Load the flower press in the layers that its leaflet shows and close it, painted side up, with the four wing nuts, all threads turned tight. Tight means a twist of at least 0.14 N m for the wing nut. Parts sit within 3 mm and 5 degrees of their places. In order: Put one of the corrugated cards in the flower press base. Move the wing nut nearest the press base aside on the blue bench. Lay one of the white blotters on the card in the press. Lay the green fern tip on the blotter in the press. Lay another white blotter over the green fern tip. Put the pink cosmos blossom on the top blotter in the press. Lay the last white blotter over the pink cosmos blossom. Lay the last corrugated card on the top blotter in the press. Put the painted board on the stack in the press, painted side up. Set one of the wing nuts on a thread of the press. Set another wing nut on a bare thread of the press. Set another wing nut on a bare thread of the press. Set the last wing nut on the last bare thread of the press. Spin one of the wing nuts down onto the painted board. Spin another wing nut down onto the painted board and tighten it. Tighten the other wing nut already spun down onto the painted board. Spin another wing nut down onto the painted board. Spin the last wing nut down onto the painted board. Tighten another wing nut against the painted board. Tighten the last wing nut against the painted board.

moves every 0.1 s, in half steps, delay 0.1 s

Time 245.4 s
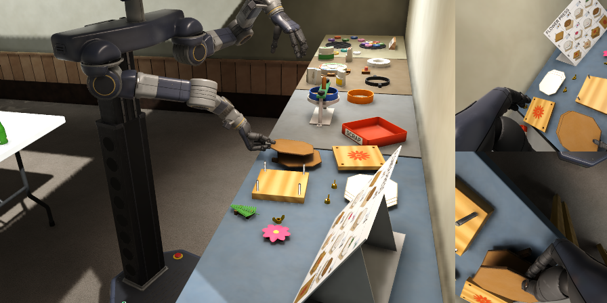C526 R535682647597513480488599502000t515538625i516552626m506544569r490540561l479540555e474612595 L548596655500600500428500570096t515512623i521394624m504394625r487393622l472396602e508590733

hold
R497494499m500500497r500501499l500501499
R497470499
R496444493
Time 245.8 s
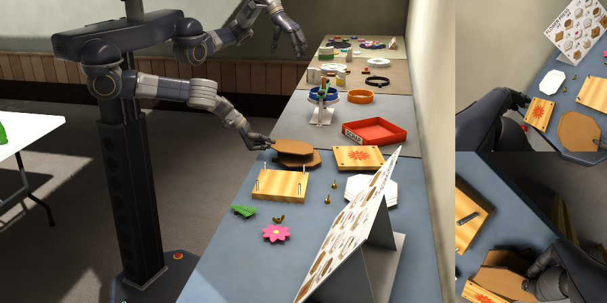C526 R535682647597512480488599502000t515538625i516553626m507544566r490540559l479540553e474611595 L548596655500600500428500570096t515512623i521394624m504394625r487393622l472396602e508590733

R487430470501502497500t502512496r499501499
R479430444
R473444421499502496500e502456424
R469460408499504496500e494462417
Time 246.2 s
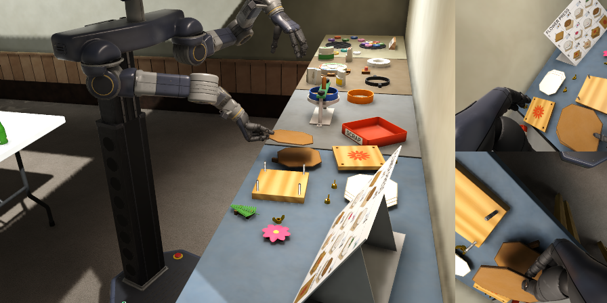C526 R532669641597512480489599502000t515539625i516553626m507544564r490541558l478541553e475604586 L548596655500600500428500570096t515512623i521394624m504394625r487393622l472396602e508590733

R465474403499504496500e488470419
R464484401499504496500e482474416
R466492400499506496500
R464500401499506496500
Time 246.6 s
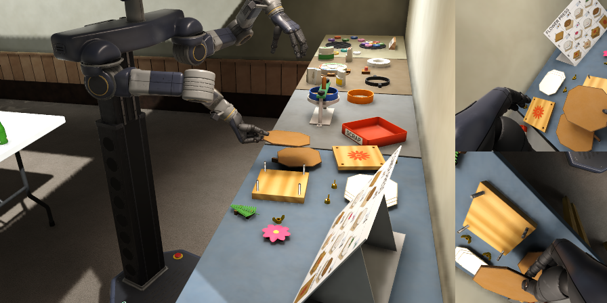C526 R526662620597509478492600502000t515539625i516553626m507544564r490541558l478541553e473596567 L548596655500600500428500570096t515512623i521394624m504394625r487393622l472396602e508590733

R465510405497504495500
R468520413498504497500
R478526442
R489528473499502498500e494510492
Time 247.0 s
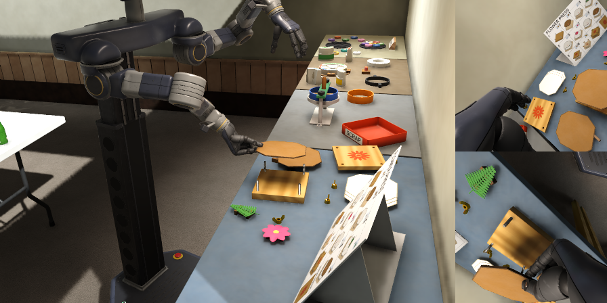C526 R519664599597506475494600502000t515539625i516553626m507544564r490541558l478541553e466595551 L548596655500600500428500570096t515512623i521394624m504394625r487393622l472396602e508590733

R496518493
hold
Rt503512497m500501500r500501499
hold
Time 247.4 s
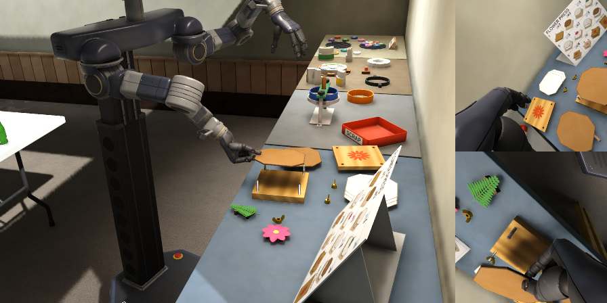C526 R518668596596505474495600501000t515539625i516553626m507544564r490541558l478541553e465596550 L548596655500600500428500570096t515512623i521394624m504394625r487393622l472396602e508590733

R499498498501500502500
R502496499504502507500
R505494497508506516500
R511492498511508524500
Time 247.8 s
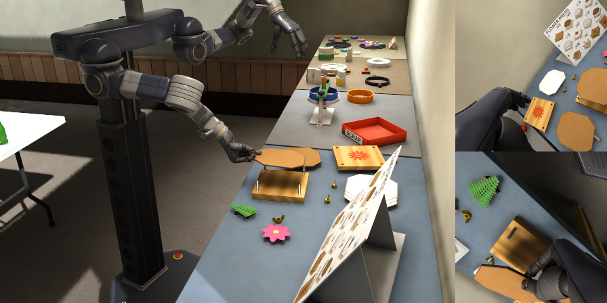C526 R518668596596508474493600503000t515539626i516553626m507545564r490542557l478541553e465596549 L548596655500600500428500570096t515512623i521394624m504394625r487393622l472396602e508590733

R514490495514510527500
R514492495515508529500
R514494495516506528500
R512498497516502528500
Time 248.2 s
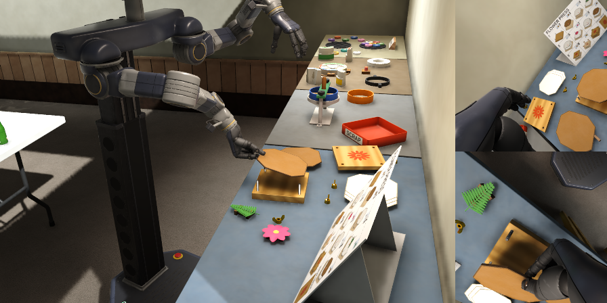C526 R521668595591529469474596513000t515539626i516553626m507545564r490542557l478541553e463591546 L548596655500600500428500570096t515512623i521394624m504394625r487393622l472396602e508590733

R513500494515500526500
R511502495514500524500
R509504496513498523500
R508504497511498517500
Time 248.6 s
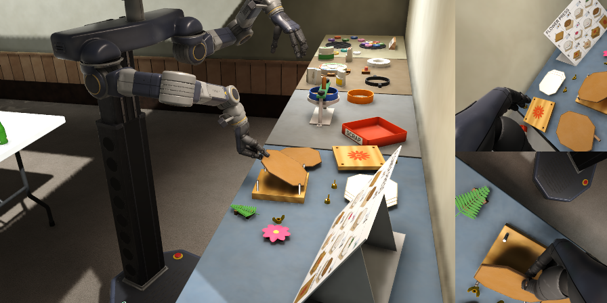C526 R524668594582550473456586524000t515539626i516553626m507545564r490542557l478541553e461590544 L548596655500600500428500570096t515512623i521394624m504394625r487393622l472396602e508590733

R505502497508498512500
hold
hold
hold
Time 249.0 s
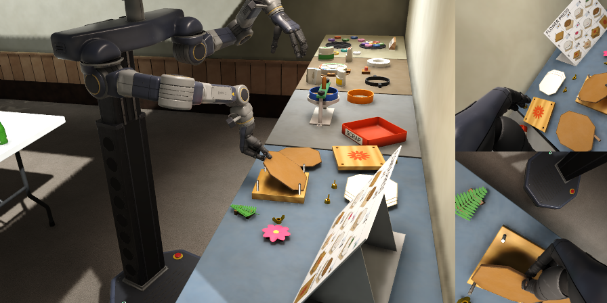C526 R525670593577559477447580528000t515539626i516553626m507545564r490542557l478541553e460592543 L548596655500600500428500570096t515512623i521394624m504394625r487393622l472396602e508590733

hold
Rt502509497i501495498
R499498498t501503499i500498499
R501496497t500499500i500501500
Rt500498500i499503501e503494505
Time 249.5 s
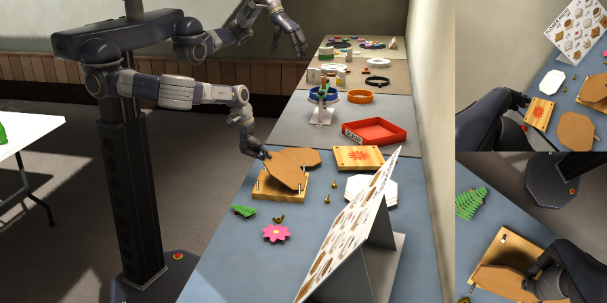C526 R525670593578559477447580528000t515538626i517552626m507545564r490542557l478541553e460592543 L548596655500600500428500570096t515512623i521394624m504394625r487393622l472396602e508590733

R494496499t500498500i499505501
R490494500t500497499i499506500
R490494500t501491499i499513499m500499504r500499504l500499502
R488496501t501493499i499512499m500499507l501498503
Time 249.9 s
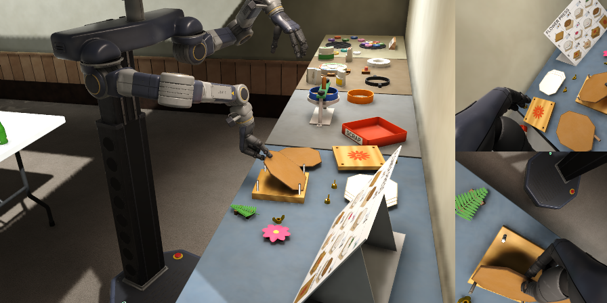C526 R525669593578559477447580528000t514535626i516554626m507545564r490542557l478541553e460590543 L548596655500600500428500570096t515512623i521394624m504394625r487393622l472396602e508590733

R487508502t500496499i499508498m500499507l501497503
R484522501501500502500m500499504r500500502l501498503
R481536503503500512500m500500503r500500502l500500502
R481546503505500521500r500500502l500500502
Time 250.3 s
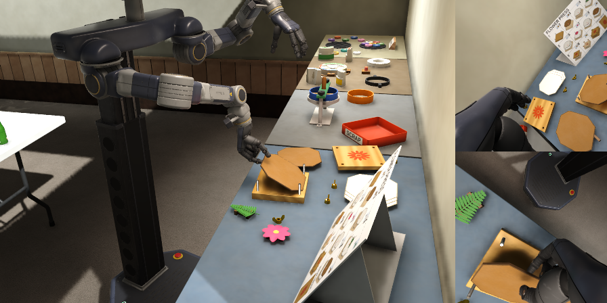C526 R523671594577559477447580528010t515529624i515564625m507543571r490541561l479538556e460591542 L548596655500600500428500570096t515512623i521394624m504394625r487393622l472396602e508590733

R485550503508500526500m500500502r500500502
R489548502508500526500r500500502l501500502e511534517
R494540502506500527500r500500502e515526522
R497530499507500524500
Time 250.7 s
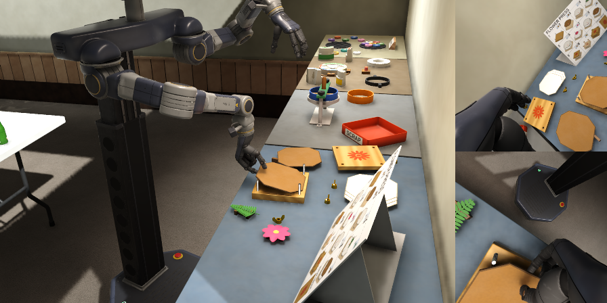C526 R519682594565573480434568532010t515529624i515565625m507543574r490541564l479538558e461598544 L548596655500600500428500570096t515512623i521394624m504394625r487393622l472396602e508590733

R496516501506500515500r500499501l500501501
R489504502r500499501
R483496504
R478492503
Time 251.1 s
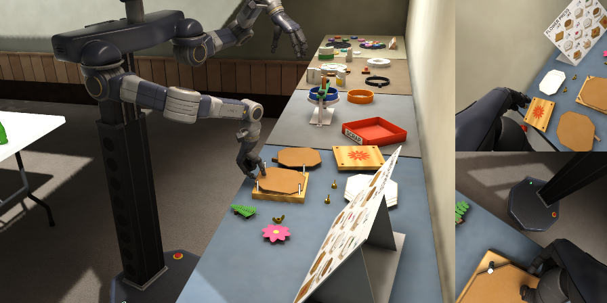C526 R518687595556581483426558534010t515529624i515565625m507543574r490540566l479539560e463602546 L548596655500600500428500570096t515512623i521394624m504394625r487393622l472396602e508590733

R472478505499500498500
R468462507495500496500
R472450509490502492500
R477446509488502489500e504456502
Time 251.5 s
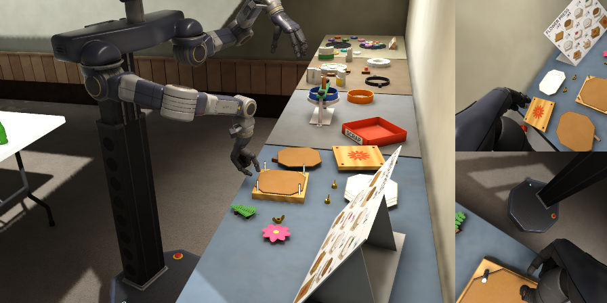C526 R513682596557580482427560533010t515529624i515565625m507543574r490540566l479539560e461599544 L548596655500600500428500570096t515512623i521394624m504394625r487393622l472396602e508590733

R481454508489500491500e502458503
R486470505491500494500e502474503
R491486501e502492503
Re500496500
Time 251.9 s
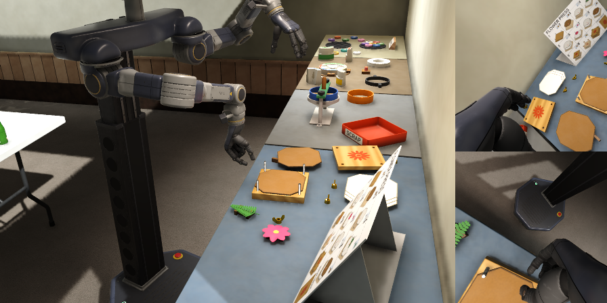C526 R509673598562574475431567528010t515529624i515565625m507543574r490540566l479539560e462591545 L548596655500600500428500570096t515512623i521394624m504394625r487393622l472396602e508590733

hold
hold
R498500501502514503500
R500502500504530509500
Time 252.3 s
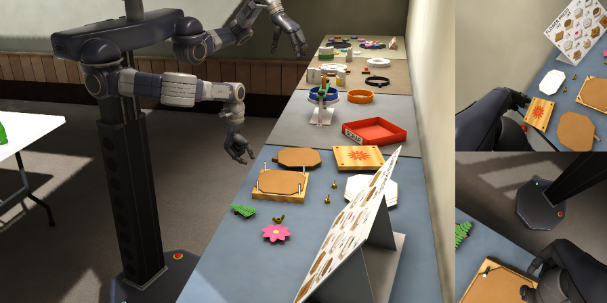C526 R510672597562574475431567528010t515529624i515565625m507543574r490540566l479539560e462590545 L548596655500600500428500570096t515512623i521394624m504394625r487393622l472396602e508590733

R503502501506542513500e509510513
R503502501510550515500
R504502499512554514500
R503504498513554513500
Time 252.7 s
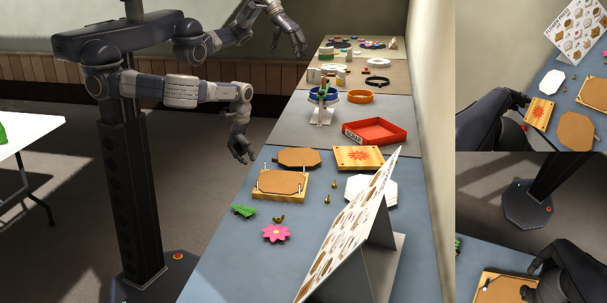C526 R510673597546581463437559551010t515529624i515565625m507543574r490540566l479539560e463593547 L548596655500600500428500570096t515512623i521394624m504394625r487393622l472396602e508590733

R502504496514554510500e497516495
R501504494516554509500
R502504496517554508500
R502504496516554506500e485518481
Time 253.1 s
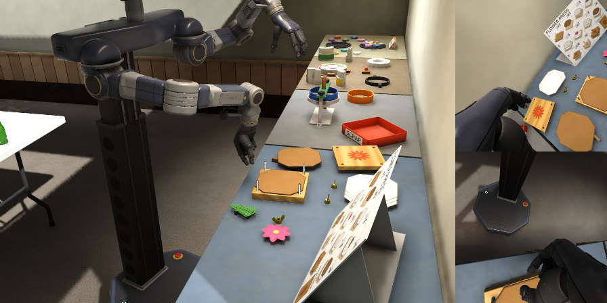C526 R510674596522588458459548578010t515529624i515565625m507543574r490540566l479539560e462597545 L548596655500600500428500570096t515512623i521394624m504394625r487393622l472396602e508590733

R504504495517554503500
R503504493518554502500e476514472
R501504494517554500500
R498504494518554498500
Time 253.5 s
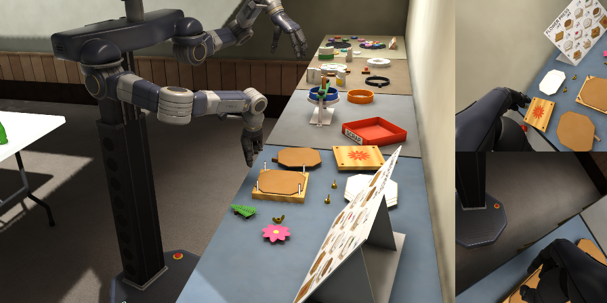C526 R510676596502594465494535593010t515529624i515565625m507543574r490540566l479539560e458601540 L548596655500600500428500570096t515512623i521394624m504394625r487393622l472396602e508590733

R498502494519554497500e464510464
R500502493518554495500
R500504493515554494500
R498506494516554492500
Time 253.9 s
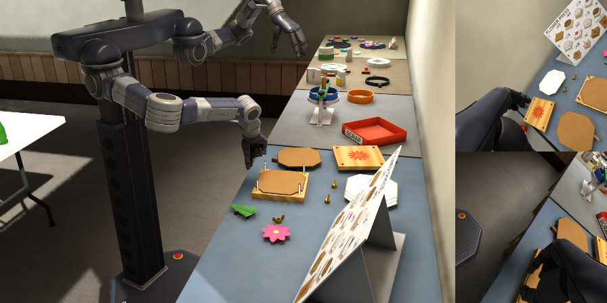C526 R511677595492598479533522592010t515529624i515565625m507543574r490540566l479539560e451603533 L548596655500600500428500570096t515512623i521394624m504394625r487393622l472396602e508590733

R497506495515554490500e464496471
R496506493514554488500
R497506492511554488500
R495508496509550489500
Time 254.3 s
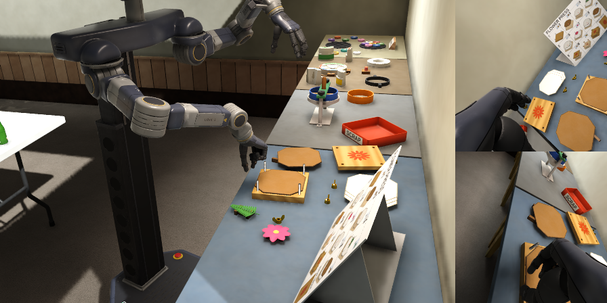C526 R511678594494600493568509572010t515529624i515565625m507543574r490540566l479539560e443603527 L548596655500600500428500570096t515512623i521394624m504394625r487393622l472396602e508590733

R496512498509536492500
R497516499505520494500e489516495
R497510499e497510499
R497502499500504500500e500504500
